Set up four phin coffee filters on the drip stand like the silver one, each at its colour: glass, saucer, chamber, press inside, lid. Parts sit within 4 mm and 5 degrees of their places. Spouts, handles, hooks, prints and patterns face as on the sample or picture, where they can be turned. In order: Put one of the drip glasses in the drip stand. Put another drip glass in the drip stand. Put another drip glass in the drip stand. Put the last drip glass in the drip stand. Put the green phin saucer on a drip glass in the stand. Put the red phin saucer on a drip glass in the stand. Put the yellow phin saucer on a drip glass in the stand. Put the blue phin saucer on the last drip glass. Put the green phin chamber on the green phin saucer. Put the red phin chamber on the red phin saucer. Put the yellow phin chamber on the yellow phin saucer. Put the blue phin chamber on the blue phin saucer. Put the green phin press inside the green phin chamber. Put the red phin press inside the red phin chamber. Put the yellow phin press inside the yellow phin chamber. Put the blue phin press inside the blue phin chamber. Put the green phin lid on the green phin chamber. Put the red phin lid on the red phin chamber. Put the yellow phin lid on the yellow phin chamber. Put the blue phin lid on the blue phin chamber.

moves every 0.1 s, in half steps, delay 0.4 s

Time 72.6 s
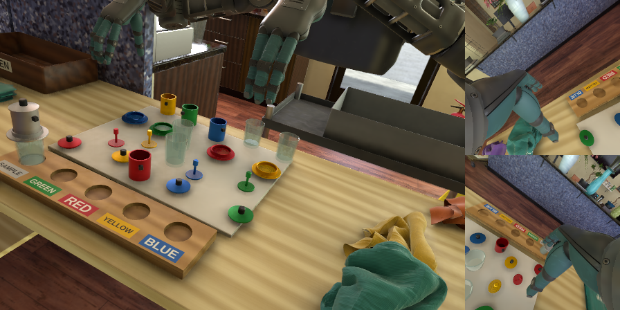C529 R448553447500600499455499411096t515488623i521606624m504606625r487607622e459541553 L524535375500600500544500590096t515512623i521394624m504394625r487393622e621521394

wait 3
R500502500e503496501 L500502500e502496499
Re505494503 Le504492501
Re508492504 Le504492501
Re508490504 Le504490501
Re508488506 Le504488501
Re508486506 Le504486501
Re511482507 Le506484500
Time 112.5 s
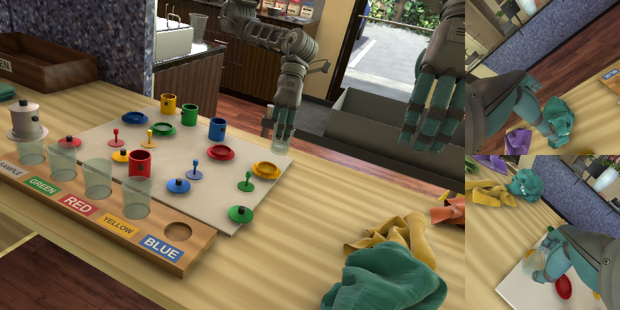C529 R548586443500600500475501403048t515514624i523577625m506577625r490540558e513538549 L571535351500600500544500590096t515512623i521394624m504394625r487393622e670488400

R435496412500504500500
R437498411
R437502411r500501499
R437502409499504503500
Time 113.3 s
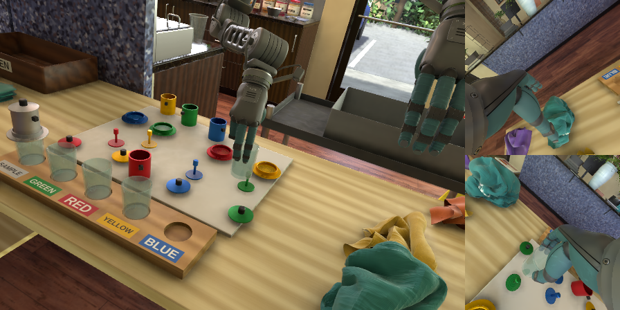C529 R521585404500600500471500404048t515514624i523577625m506578625r490543556e507539516 L571535351500600500544500590096t515512623i521394624m504394625r487393622e670488400

R440512412498502501500e480454414
R437514416e495454413
R447518427500502500500
R458522442
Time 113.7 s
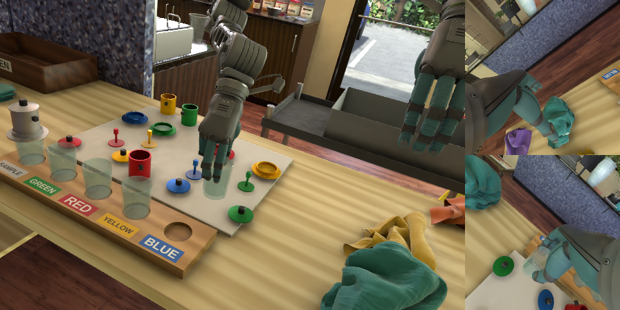C529 R507587384500600501469501405048t515514624i523577625m506578625r490543555e503533498 L571535352500600500544500590096t515512623i521394624m504394625r487393622e670488400

R479522469498502501500
R493516492
R501510502
hold
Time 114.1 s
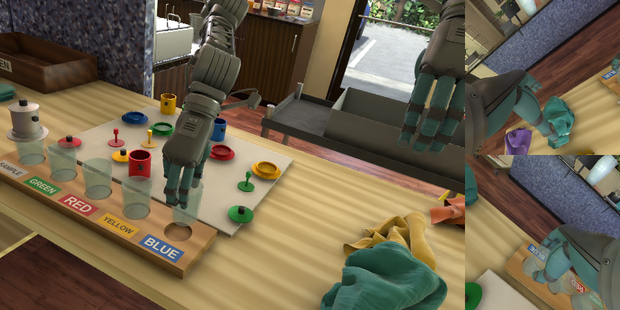C529 R496590368500600501468501405048t515514624i523577625m506578625r490543555e504523480 L571535351500600500544500590096t515512623i521394624m504394625r487393622e670488400

hold
hold
hold
R503504501
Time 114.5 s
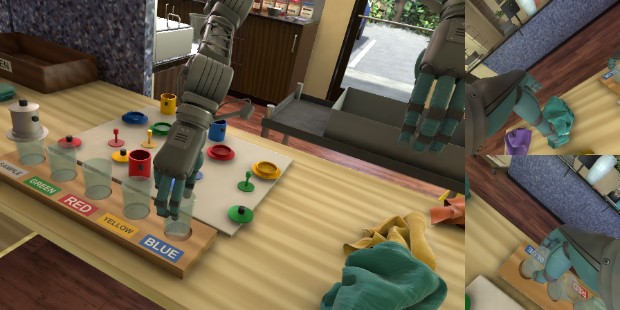C529 R495593367500600500467500406048t515514624i523577625m506578625r490543555e505522478 L571535352500600500544500590096t515512623i521394624m504394625r487393622e670488400

R505510503
R505512503
R500512500
R497510499
R500508500
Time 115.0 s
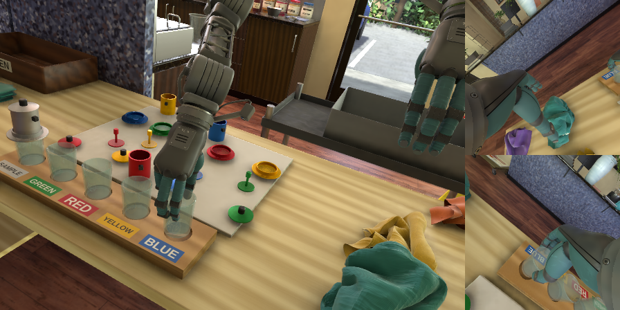C529 R496594367500600500467500406048t515514624i523577625m506578625r490543555e505522478 L571535351500600500544500590096t515512623i521394624m504394625r487393622e670488400

R502506499
R500506500
hold
hold
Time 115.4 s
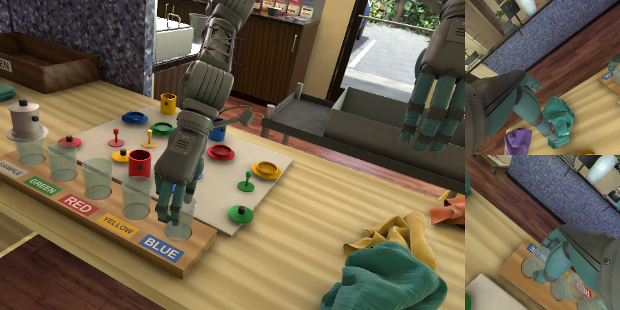C529 R496596367500600500467500406048t515514624i523577625m506578625r490543555e506522477 L571535351500600500544500590096t515512623i521394624m504394625r487393622e670488400

hold
Rt500508499i500496500m500496499
R500500500t500499500i500499500m500499500
Rt500498500i500502500m500502500
Rt500496500i500504500m500504500
